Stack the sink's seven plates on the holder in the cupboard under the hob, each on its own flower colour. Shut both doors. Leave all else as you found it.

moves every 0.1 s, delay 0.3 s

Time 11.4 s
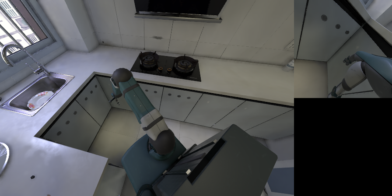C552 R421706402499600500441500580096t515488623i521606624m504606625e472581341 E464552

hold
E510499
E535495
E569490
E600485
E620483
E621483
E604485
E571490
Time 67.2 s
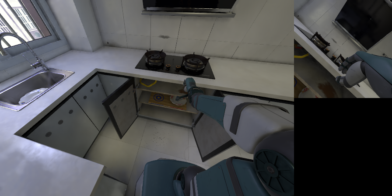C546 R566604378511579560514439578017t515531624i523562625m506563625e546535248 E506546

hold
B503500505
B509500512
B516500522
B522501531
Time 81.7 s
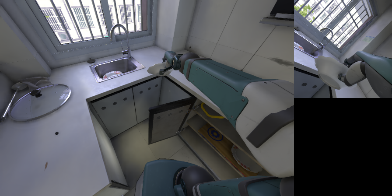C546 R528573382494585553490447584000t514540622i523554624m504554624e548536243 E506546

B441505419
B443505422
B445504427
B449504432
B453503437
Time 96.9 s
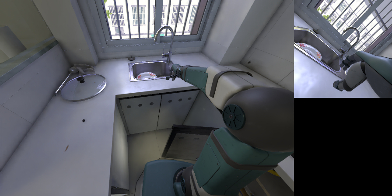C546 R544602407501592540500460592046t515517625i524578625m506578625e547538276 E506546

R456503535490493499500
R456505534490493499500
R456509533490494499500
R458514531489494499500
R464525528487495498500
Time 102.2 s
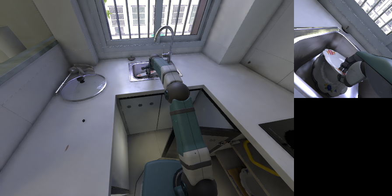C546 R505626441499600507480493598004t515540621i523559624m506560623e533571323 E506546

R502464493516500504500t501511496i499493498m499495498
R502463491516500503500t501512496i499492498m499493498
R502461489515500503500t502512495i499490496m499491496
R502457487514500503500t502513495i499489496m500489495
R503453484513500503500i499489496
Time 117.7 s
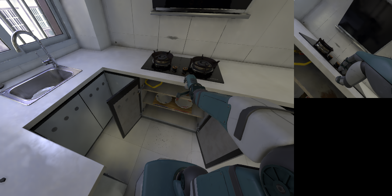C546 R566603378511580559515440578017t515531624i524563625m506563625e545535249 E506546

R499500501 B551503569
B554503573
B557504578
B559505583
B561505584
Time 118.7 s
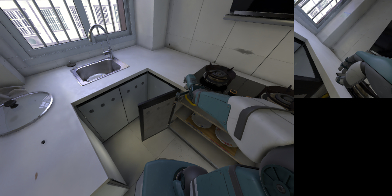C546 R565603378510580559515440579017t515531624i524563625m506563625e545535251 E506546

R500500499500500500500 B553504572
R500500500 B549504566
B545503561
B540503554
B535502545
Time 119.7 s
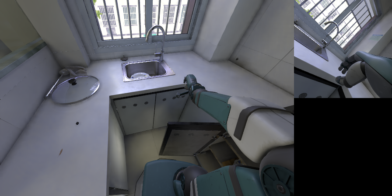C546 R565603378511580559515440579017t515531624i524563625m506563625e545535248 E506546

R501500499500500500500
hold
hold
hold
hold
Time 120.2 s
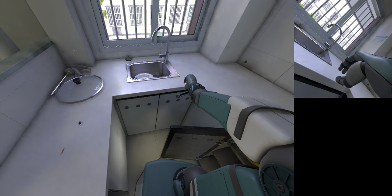C546 R566603378511580559515440579017t515531624i524563625m506563625e545535248 E506546

hold
hold
hold
R488499519496496501500t500488500i500511500m500512500 B500500500
R475498539492493501500t500485500i500514500m500514500
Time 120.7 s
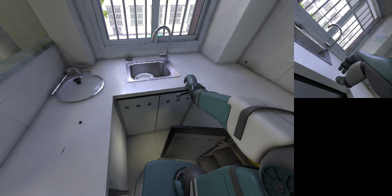C546 R566603378511580559515440579017t515531624i524563625m506563625e546535248 E506546

R467499548490491501500
R464497546490491501500t500494500
R461497543490492501500
R459498543490492501500
R457498540491492500500
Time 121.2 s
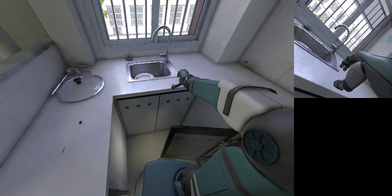C546 R554602395504587549507451587045t515517624i524577625m506577625e547535263 E506546

R455498539491492500500
R454499537491492500500
R453501536491492500500
R451503534491492499500
R450505533490492499500
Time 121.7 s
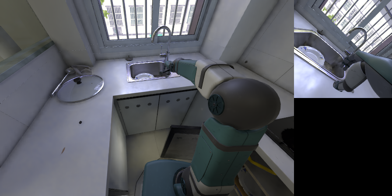C546 R532602415498595533494467594046t515516624i524577625m506577625e545541285 E506546

R452510531489493499500
R454517530487494498500
R462528527486495497500
R471538523486497497500
R483540513489498498500
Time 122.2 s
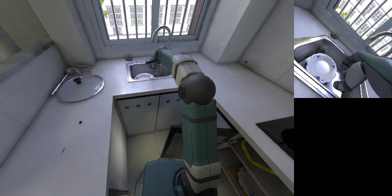C546 R508606431498599512481488597046t515516624i524577625m506577625e536557311 E506546

R491538505492499498500
R497534499494500499500
R499534497494500499500
R500521497
R500508499
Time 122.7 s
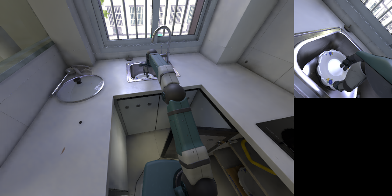C546 R500626436502600492477508597046t515516624i524577625m506577625e530579327 E506546

hold
hold
R502508499499500500500
R503516499498500499500
R503520499
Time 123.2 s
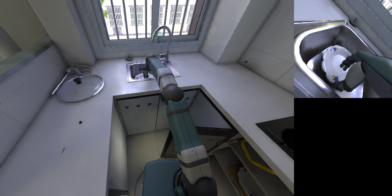C546 R500632435503599489477511597046t515516624i524577625m506577625e529580328 E506546

R501517500499500500500
R501514499499500500500
R500513500499500500500
R500512500499500500500
R500511500499500500500
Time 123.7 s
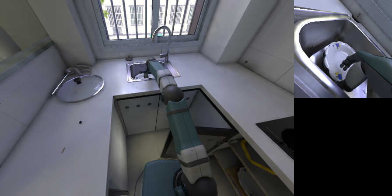C546 R501641435503599486477514596046t515516624i524577625m506577625e530582329 E506546

R500507500499500500500
hold
hold
hold
hold
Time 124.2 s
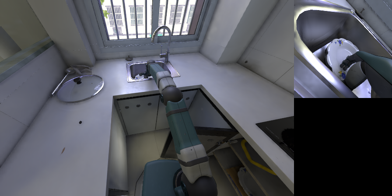C546 R501645435504599485477515596046t515516624i524577625m506577625e529584330 E506546

R501501500
hold
hold
R500501500i500500501
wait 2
Rt500505500i500494500m500496500
hold
Rt500505500i500493499m500496500
Rt500504500i500500499m500496500
Rt500500501m500499500
Rt500506499i500496499m500498499
R500499500500500500500i500495500
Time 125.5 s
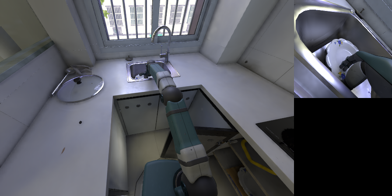C546 R501645435504599485477515596037t515521624i524573625m506573625e529584330 E506546

R500494502501500500500i500495500m500497500
R500490503502500500500t500506499i500496500m500496500
R500488503502500501500t501508499i499495499m500495499
R499488503503500501500t501509498i499495499m500494498
R499487503503500501500t501509498i499494499m500494498
R499487503504500501500t500509498m499493498
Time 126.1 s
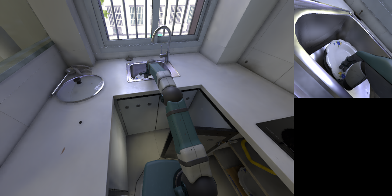C546 R501642436503599487477513596032t515524624i524569625m507572625e529583329 E506546

R500487504505500501500t500509498i500495499m499493498
R500487503505500501500t500509498i500495499m500493498
R500487503505500501500t500509498i500495499m500493497
R499488503505500501500t500508499i500494499m500492498
R499487503505500501500t500508499i499494499m499492497
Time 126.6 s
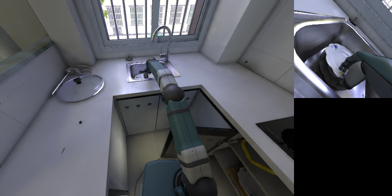C546 R500636438501600495477505597020t516531622i523564624m506567625e530579327 E506546

R500487502505500501500t500508498i499493498m499492497
R500487502506500501500t500509498i499492499m500491497
R501487501506500501500t500509498i499492498m500491497
R501487500505500501500t500508498i499493498m500492497
R501483499507500502500t500509497i499492497m499493497
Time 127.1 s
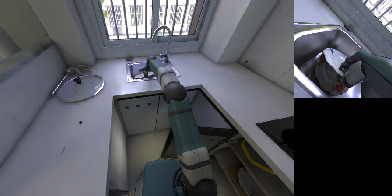C546 R500629440499600504477496597007t516538621i523559624m506562623e531574324 E506546

R501475498511500503500t501510497i499491497m500493497
R501468496514500503500t501511496i499491497m500494498
R502465494515500503500t501513495i499491497m500494498
R502464492514500504500t501514495i498490497m499492498
R502463490513500504500m499490496
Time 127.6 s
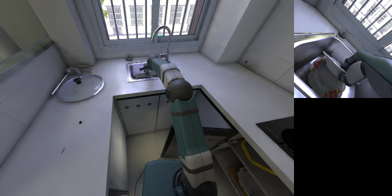C546 R500619440495598521478478595000t515541621i523555624m506556622e532563316 E506546

R503460489513500503500t502513495i498489496
R503456486513500503500m499489494
R505451482512500503500
R506450480510500502500
R510454475508501502500
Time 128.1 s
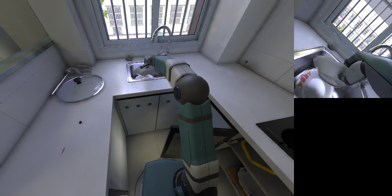C546 R501598435490589544480455587000t514542622i523555625m506557624e536551303 E506546

R515461468506501502500
R521470461504502501500
R525479457502502500500
R526488455500503500500
R527494453498503500500
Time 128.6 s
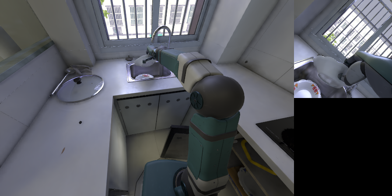C546 R507577421488582556483443580000t514542622i523555625m505557624e541540283 E506546

R527497453497503500500
R526497452497503499500
R525498452497503499500
R524498451497504499500
R519499461
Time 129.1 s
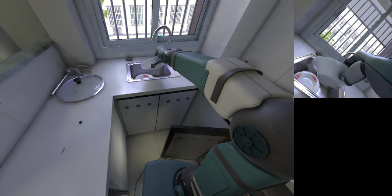C546 R521573397491583555487444582000t514542622i523555625m505557624e546535258 E506546

R510499480
hold
R500500501499500500500t503513495i498488495
hold
hold
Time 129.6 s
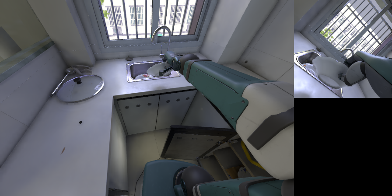C546 R528573381494584553490446584000t514542622i523555625m505557624e548536242 E506546

B498500498
B494500491
B487500482
B479501472
R501498499 B471501462
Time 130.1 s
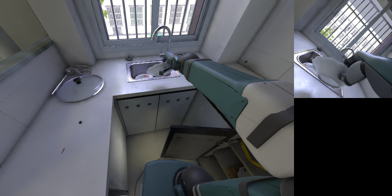C546 R528573382494585553490447584000t514541622i524554625m505557624e548536243 E506546

B465501454
R501499499 B459502447
R501499499501500501500 B454502438
B449503432
R501498499501500500500t503512496 B445504427
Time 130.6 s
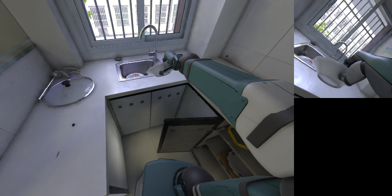C546 R528573382494585553490447584000t514541622i524554625m505557624e548536243 E506546

B442504422
B440504420
B438505417
B437505415
B437505417
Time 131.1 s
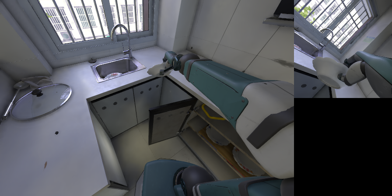C546 R529573382494584553490446584000t514540622i524554625m505556624e548536242 E506546

B439505419
B441505421
B443504425
B447504431
B452504436
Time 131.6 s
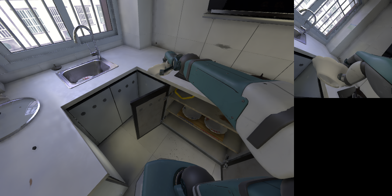C546 R529573382494584553490446584000t514540622i524554625m505556624e548536242 E506546

B457503443
B462502452
R499499500i497488494 B469502460
B476502467
B483501477
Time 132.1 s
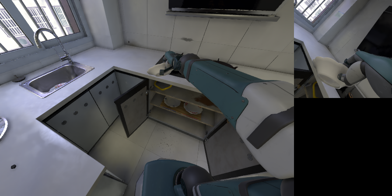C546 R529573382494584553490446584000t514540622i524554624m505556624e548536243 E506546

B490501488
R499499500
R499500500
hold
hold
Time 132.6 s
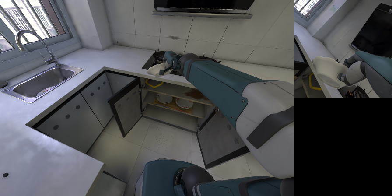C546 R528573382494584553490446584000t514540623i523553624m505556624e548536243 E506546

hold
hold
hold
hold
hold
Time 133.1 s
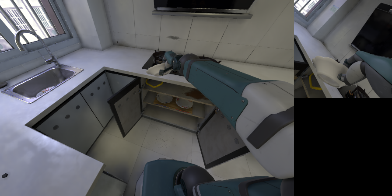C546 R528573382494584553490446584000t514540623i523553624m505556624e548536243 E506546

R501521497 B500500500
R502543494
R502555493
R502554493
R503554494
